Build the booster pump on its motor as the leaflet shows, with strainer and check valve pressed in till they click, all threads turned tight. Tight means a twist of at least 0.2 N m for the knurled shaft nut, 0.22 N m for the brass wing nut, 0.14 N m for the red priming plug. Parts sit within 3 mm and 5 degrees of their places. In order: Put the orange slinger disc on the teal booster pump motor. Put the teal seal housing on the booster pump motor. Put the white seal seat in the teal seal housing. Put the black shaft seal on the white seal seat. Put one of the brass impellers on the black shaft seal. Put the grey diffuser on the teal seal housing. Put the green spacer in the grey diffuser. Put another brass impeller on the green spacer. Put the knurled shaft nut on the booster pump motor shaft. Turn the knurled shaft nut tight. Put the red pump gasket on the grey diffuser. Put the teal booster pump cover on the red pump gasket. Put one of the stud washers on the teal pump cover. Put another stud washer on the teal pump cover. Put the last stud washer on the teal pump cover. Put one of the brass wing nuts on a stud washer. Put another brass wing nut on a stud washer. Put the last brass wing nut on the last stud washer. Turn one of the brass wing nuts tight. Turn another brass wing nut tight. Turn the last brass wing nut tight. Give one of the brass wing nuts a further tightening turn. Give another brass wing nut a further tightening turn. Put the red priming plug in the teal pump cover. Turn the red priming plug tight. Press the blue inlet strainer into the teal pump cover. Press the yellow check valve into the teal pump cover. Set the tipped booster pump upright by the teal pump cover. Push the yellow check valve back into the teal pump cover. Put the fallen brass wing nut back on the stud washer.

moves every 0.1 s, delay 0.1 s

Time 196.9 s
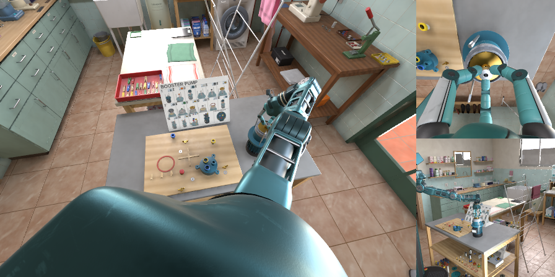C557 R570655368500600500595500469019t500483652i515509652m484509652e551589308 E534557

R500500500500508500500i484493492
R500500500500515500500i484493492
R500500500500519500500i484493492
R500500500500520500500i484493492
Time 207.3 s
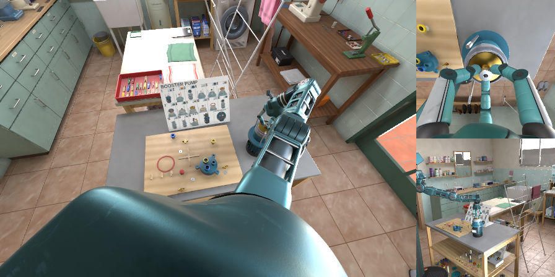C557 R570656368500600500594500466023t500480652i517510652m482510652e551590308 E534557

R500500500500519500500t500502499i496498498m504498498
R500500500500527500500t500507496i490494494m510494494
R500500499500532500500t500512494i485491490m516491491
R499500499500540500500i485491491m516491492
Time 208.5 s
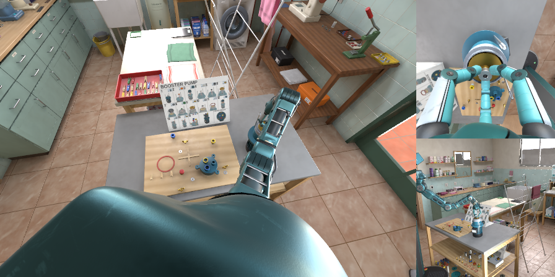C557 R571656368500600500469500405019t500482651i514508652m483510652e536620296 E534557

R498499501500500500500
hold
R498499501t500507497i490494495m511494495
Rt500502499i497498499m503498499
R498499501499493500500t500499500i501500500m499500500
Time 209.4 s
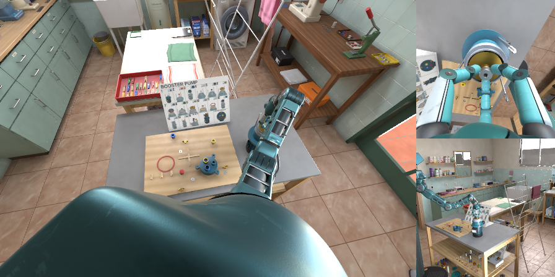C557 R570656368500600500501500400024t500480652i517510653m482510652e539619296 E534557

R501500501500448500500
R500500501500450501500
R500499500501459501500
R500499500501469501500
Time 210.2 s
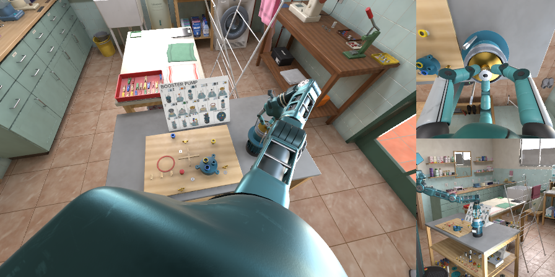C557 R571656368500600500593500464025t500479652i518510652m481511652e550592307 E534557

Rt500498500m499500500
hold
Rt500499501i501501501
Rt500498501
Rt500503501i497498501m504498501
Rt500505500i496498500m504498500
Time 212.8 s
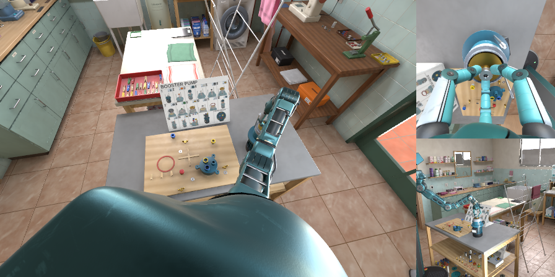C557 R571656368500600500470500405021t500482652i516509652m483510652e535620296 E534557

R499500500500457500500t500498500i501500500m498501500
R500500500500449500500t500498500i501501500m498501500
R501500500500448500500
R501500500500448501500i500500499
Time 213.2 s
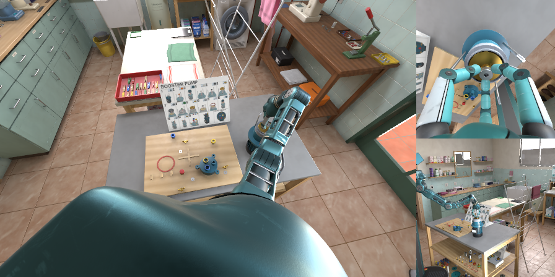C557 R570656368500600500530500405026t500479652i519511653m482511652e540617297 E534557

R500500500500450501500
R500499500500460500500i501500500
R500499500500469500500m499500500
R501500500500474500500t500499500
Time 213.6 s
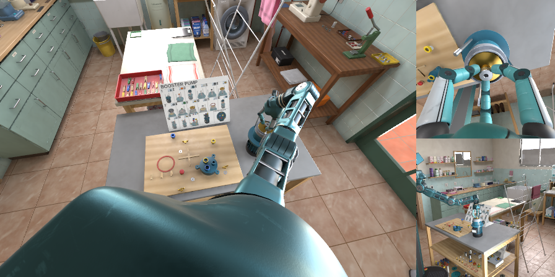C557 R570656368500600500582499443027t500479652i518511652m481511652e547604302 E534557

R501500500500476500500i501501500
R500499500500485500500
Rt500499500
hold
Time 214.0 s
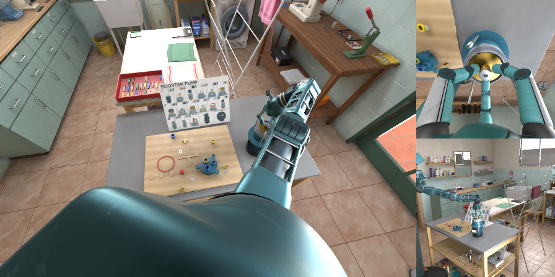C557 R570656368500600500595500467028t500478652i520511652m480511653e550590308 E534557

hold
Rt500504500i496498500m504497500
R500501500500501500500
R500501500500502501500m505497500
R500500500500504500500t500504500i496498500m500500499
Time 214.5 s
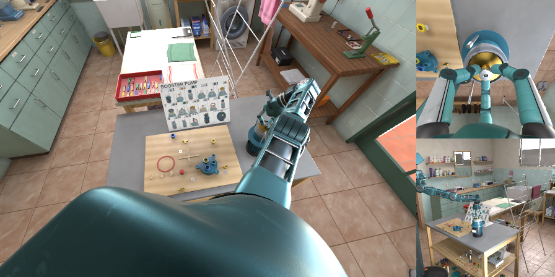C557 R570656368500600500594500466023t500481652i517510652m483510653e550590308 E534557

R500500500500513500500t500501500i499499500m502499499
R500501500500523500500t500505498i493496497m508495496
R500500500500529500500t500509495i487493492m516491492
R500500500500535500500t500512494i484491491m518489490
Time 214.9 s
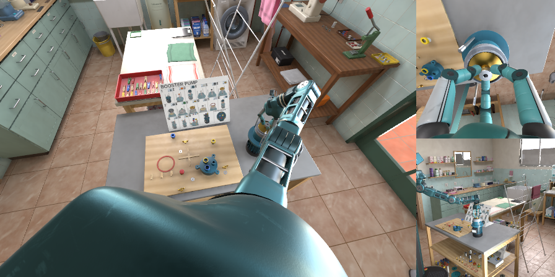C557 R571656368500600500584500445021t500482652i516509652m483510653e549599305 E534557

R500500500500543500500
R499500500500550500500
R499500500500552500500
R499500500500552500500
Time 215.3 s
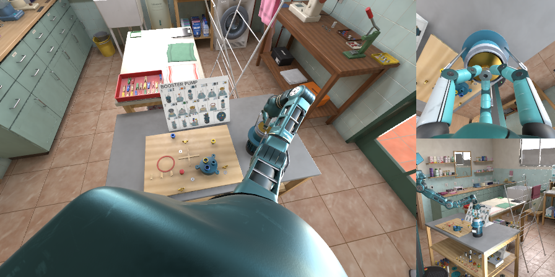C557 R571656368500600499533500406019t500483652i515509652m484509652e543613299 E534557

R499500500500552499500
R499499500500541499500
R499499501501520499500
hold
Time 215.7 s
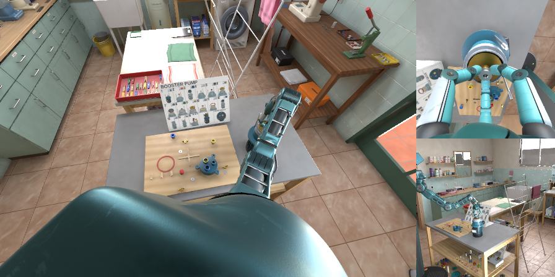C557 R571656368499600500470500405019t500483652i515509652m484509652e536620296 E534557

hold
R499499501499499500500t500508496i489494494m513492493
R499500501499495500500t500503499i496498498m504497498
R499500501500478500500t500499500i501500500m499500500
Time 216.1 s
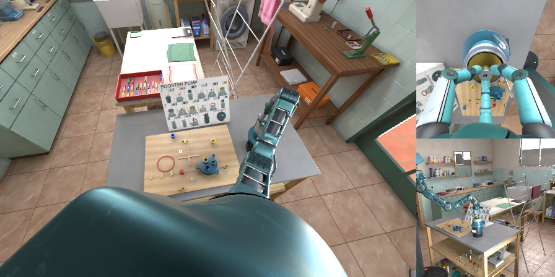C557 R570656368500600500470500405020t500482652i516509652m484509652e535620296 E534557

R499500500500459500500m499501500
R499500500500449500500t500498500i501501500m498501500
R500500500500447500500t500498500i501501500m498501500
R501500500500447501500
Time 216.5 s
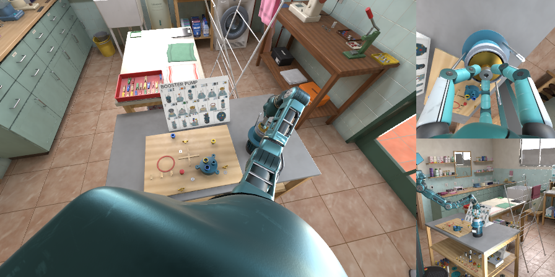C557 R570656368500600500528500404024t500480652i518510652m482510652e540617297 E534557

R501500500500449501500
R500499500500459501500
R500499500500469500500t500499500m499501500
R501500500500474500500i501501500
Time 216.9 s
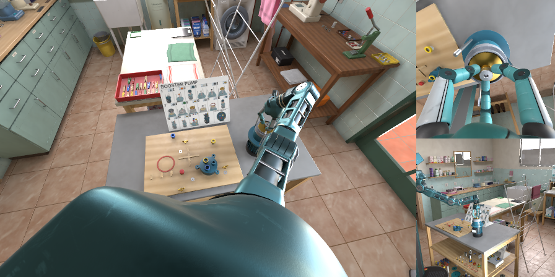C557 R570656368500600500582500442027t500479652i519511652m481511653e547604303 E534557

R500500500500476500500t500498500
R500499500500484500500
hold
R500500499500499500500
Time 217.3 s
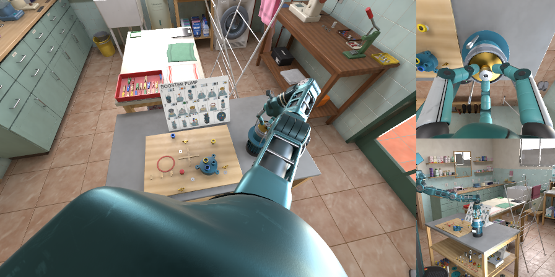C557 R570656368500600500594500467029t500477652i520511652m480512653e551589308 E534557

hold
hold
R500500500500501500500t500501500i498499500m502499500
R500500500500502500500t500504500i496498500m504497500
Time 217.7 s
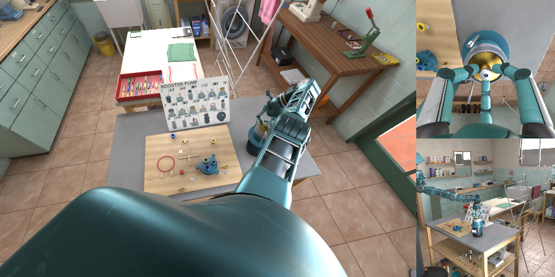C557 R570656368500600500595500467029t500477652i520511652m480512653e551589308 E534557

hold
R500500501500503500500t500504500i496497500m505497500
R500500501500513500500t500504501i499500500m500500499
R500500500500524500500t500502500m500500499
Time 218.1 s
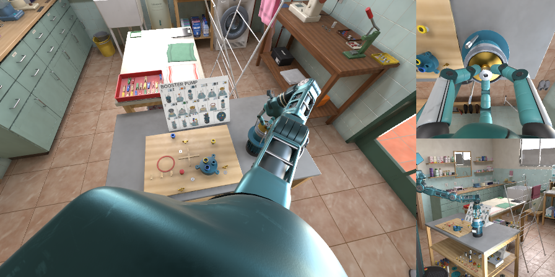C557 R570656368500600500593500463023t500481652i517510653m482510654e550591307 E534557

R500501500500529500500t500504498i494496497m509495496
R500501500500535500500t500508495i487492493m515491493
R501501500500543500500t500510494i484491491m516491492
R500500500500549500500t500509496i487492493m513493494
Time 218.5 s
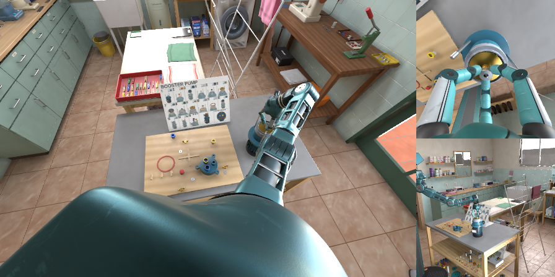C557 R570656368500600499566500425020t500482652i516509652m484509652e547606302 E534557

R500500500500552499500t500509496i486492493m514492493
R500500500500552499500t500511495i484491491m515491492
R500500500500552500500i483490491m516491492
R500500500501541500500
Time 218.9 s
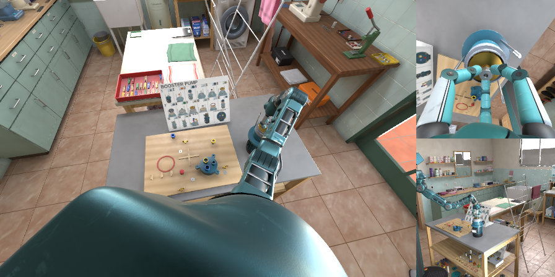C557 R571656368500600499496499400019t500482652i516509652m484509652e539618297 E534557

R500500500501520499500
Rt500509496i486491492m514492493
Rt500507497i488493494m511494495
R500500500500500500500
hold
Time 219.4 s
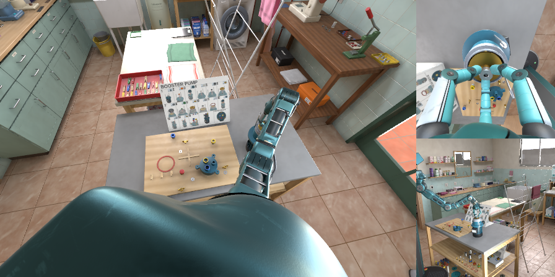C557 R570656368500600500469500405020t500482652i516509652m484509652e535620296 E534557

hold
Rt500504498i494496497m506497497
R500500500500495500500t500501500i499500500m501500500
R500500500499478500500t500499500i501500500m499500500
R500500500499459500500t500498500i501501500m499501500
R500501500500449500500t500498500i501501500m498501500
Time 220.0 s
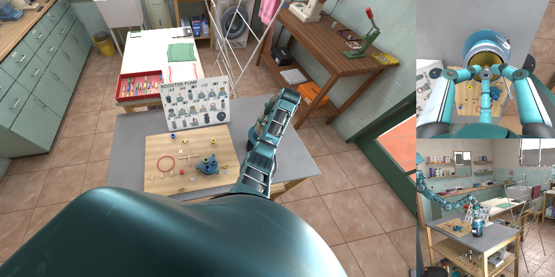C557 R570656368500600500482500402022t500481652i517510653m483510653e537620296 E534557

R501500500501447501500t500497500i502501500m498501500
R501500500500448501500t500498500i501501499
R500499500500450501500t500499500m498501500
R500499500500458501500t500499500
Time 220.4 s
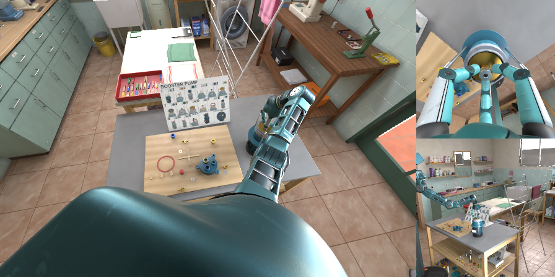C557 R570656368500600499554499416027t500478652i519511653m481511653e544611299 E534557

R500499501501468500500
R500500500500474500500
R500500500500476500500
R500499500500484500500
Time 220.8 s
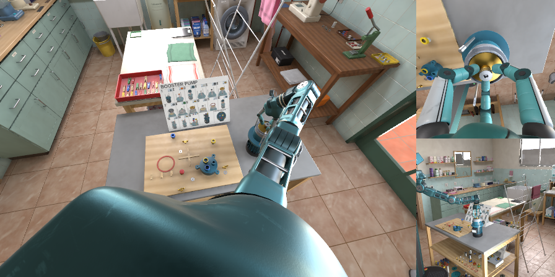C557 R570656368500600500589500454029t500477652i519511652m480511653e549597305 E534557

hold
hold
hold
Rt500504501i497498501m505497500
R500500500500501500500
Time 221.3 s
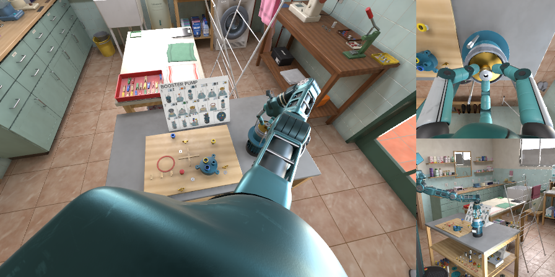C557 R570656368500600500595500467029t500477652i519511652m480511653e551589308 E534557

R500500500500502500500t500505500i496498500
R500500500500504500500t500506499i495497499m501500499
R501501500500513500500t500502499i498499499m502499499
R500501500500523500500t500506498i493496497m509495496
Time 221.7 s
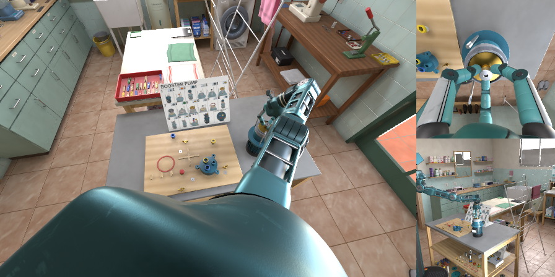C557 R570656368500600500593500464022t500481653i517510653m483510653e550592307 E534557

R500500499500529500500t500510495i488493494m515491493
R500500499500535500500t500514493i483491490m519489489
R500500500500544500500t500512494i486492492m516491491
R500500500500550500500t500512494i485492491m517490490
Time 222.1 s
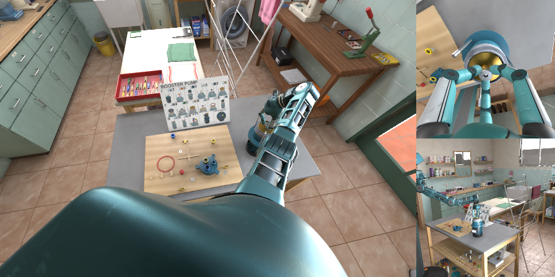C557 R570656368500600499572500430019t500483652i515509652m484509653e546606301 E534557

R499500499500552500500t500513494i484491491m518490490
R499500499500552500500
R499500500500552499500i484492491
R499499500500540499500
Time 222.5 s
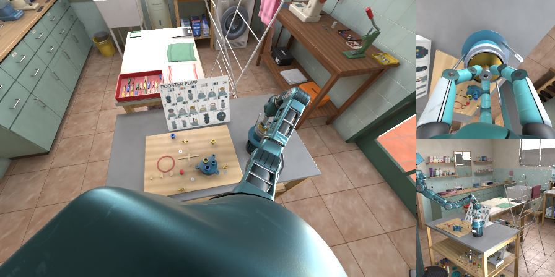C557 R571656368499600499505500400019t500483652i515509652m484509653e539618297 E534557

R499499500501520499500
hold
hold
R499499500499499500500t500508496i490495495m512493494
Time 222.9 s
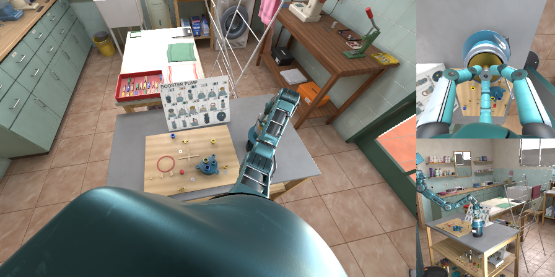C557 R571656368500600501469501405019t500483652i515509652m484509653e535621296 E534557

R499500500499495500500t500503499i496498499m504498499
R499500500500478500500t500499500i501500500m499500500
R499500500500459500500t500499500m499501500
R499500500500449500500t500498499i501501499m498501499
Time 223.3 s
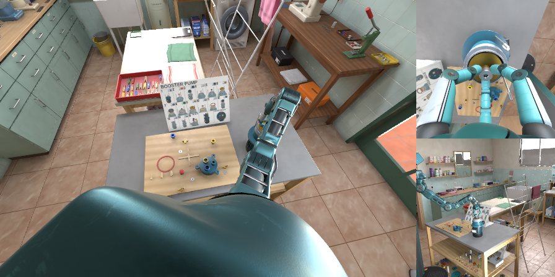C557 R571656368500600500482500402021t500482653i516509653m483510653e537620296 E534557

R500500500500447501500t500498499i501501499
R501500500500448501500t500497500i502501500m497502500
R501500501500449500500i502501499
R500500500501459500500
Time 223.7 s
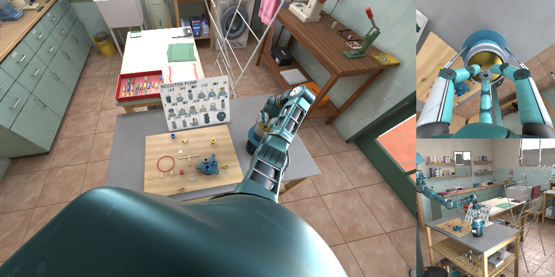C557 R570656368500600499554499416026t500479652i519511652m481511652e544611300 E534557

R500499500501469501500t500499500i501500500
R500499500500474500500
R501499500500476500500
R500500500500484500500
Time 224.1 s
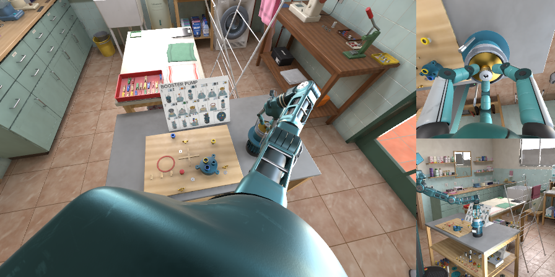C557 R570656368500600500589500454030t500477652i520511652m480512653e549598305 E534557

hold
R499500500499499500500
hold
R500500500500500500500
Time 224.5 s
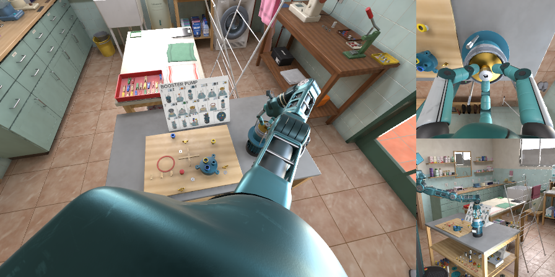C557 R570656368500600500594500467030t500477652i520511652m479512653e551589308 E534557

Rt500501500i499500500m502499500
Rt500505500i496498500m505497500
R500500500500501500500
R500500500500502500500t500505500i496498500m505497500
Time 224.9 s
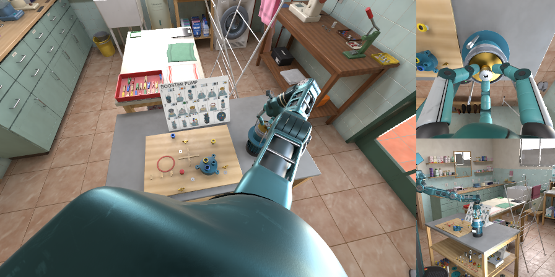C557 R570656368500600500594500467027t500479652i519511652m481511653e551588308 E534557

R500500500500503500500t500505500i496498500m500500499
R500500500500511500500t500503498i495497498m506496497
R500501500500522500500t500508496i489494494m513493493
R500501499500528500500t500511494i485492491m518490491
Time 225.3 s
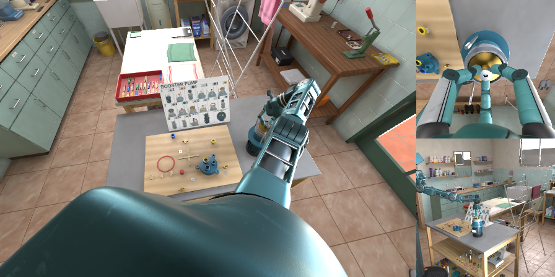C557 R570656368500600500592500460022t500482653i517510653m482510653e550594307 E534557

R500500500500533500500t500512494i485491491m518490490
R500500500500541500500t500511495i487492493m515491492
R499500500500548500500t500508496i490495495m512493494
R499500500500551500500t500509496i489494494m513492493
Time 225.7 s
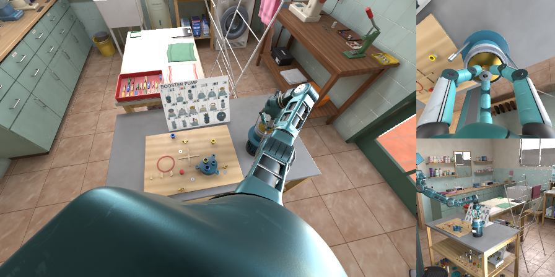C557 R571656368500600499568500427019t500483652i515509652m484509652e545609300 E534557

R499500500500552500500t500511495i487492493m515491492
R499500500500552499500t500512494i485491491m516490491
R499499500500545499500
R499499501500525499500
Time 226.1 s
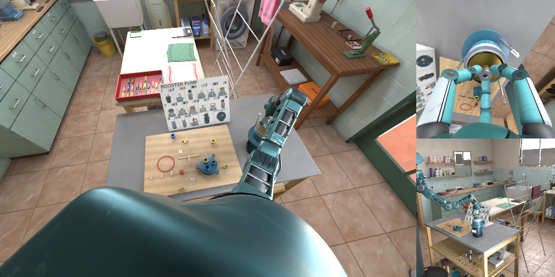C557 R570656368499600500491500400020t500483652i516509652m484509652e538619296 E534557

hold
hold
R499499501500499500500t500510495i487493493m514492493
R499499501500495500500t500504498i495497497m506496497
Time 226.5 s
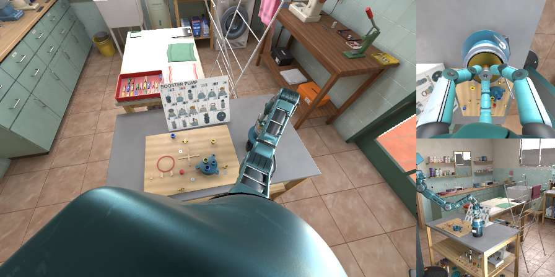C557 R571656368500600500469500405019t500483652i516509652m484509652e535620296 E534557

R499500500500477500500t500499500i501500500m499500500
R499500500499459500500t500499500
R500500500499450500500t500498500i501501500m498501500
R500500500500447501500t500498500i501501500m498501500
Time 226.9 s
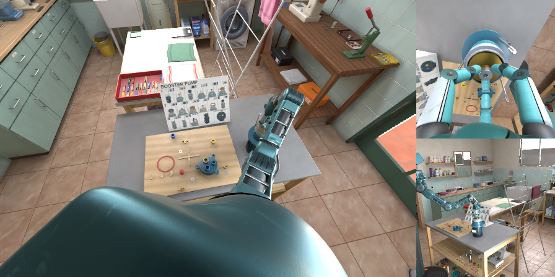C557 R570656368500600500500500400023t500481652i518510652m483510652e538619296 E534557

R500500500500447501500m498501500
R501499500501449501500
R501499500501459501500
R500499500501469500500t500499500
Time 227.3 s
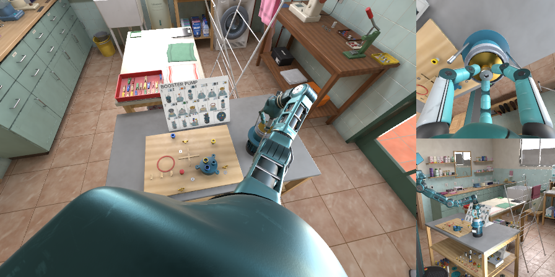C557 R570656368500600499569499428027t500479652i519511652m481511652e546607301 E534557

R500500500500474500500i501500500m499500500
R500500500500476500500t500498500
R500499500500484500500
hold
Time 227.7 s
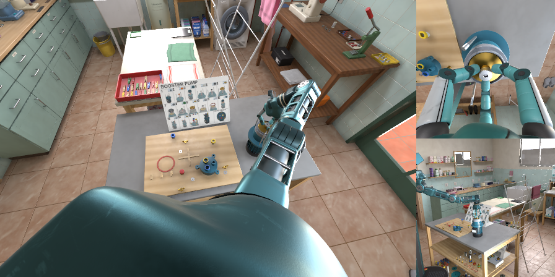C557 R571656368500600500592500462028t500478652i519511652m480511653e550593307 E534557

hold
hold
Rt500504500i496498500m504498500
R500501500500501500500
R500500500500502500500t500504500i496498500m505497500
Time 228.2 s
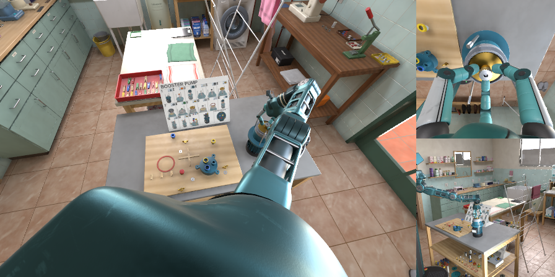C557 R570656368500600500594500467028t500478652i519511652m481511653e551590308 E534557

R500500500500504500500t500504500i496497500m500500499
R500500501500513500500t500501500i499499499m502499499
R500501500500522500500t500505498i493496496m508495496
R500500500500528500500t500508496i489493494m514492494
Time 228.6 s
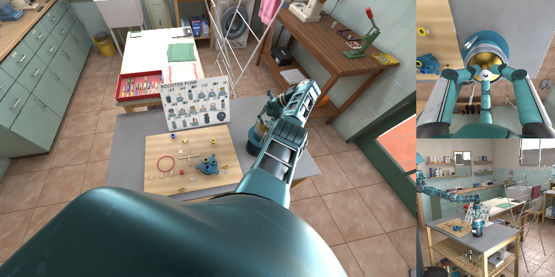C557 R570656368500600500591500459023t500481653i516509653m482511653e550595306 E534557

R500500500500533500500t500511495i486492493m516491492
R500500500500542500500t500509496i488493494m513492494
R500500499500549500500t500508496i489494494m512493494
R500500499500552500500t500509496i488493494m514492493
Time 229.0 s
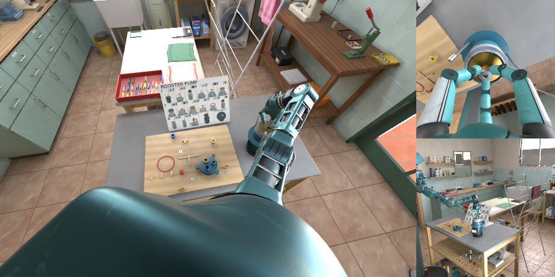C557 R570656368500600500560500420020t500482652i515509652m484510652e545610300 E534557

R499500500500552500500t500510495i486492493m515491492
R499500500500552500500t500512494i485491491m517490491
R499500500500542500500
R499499500500523499500
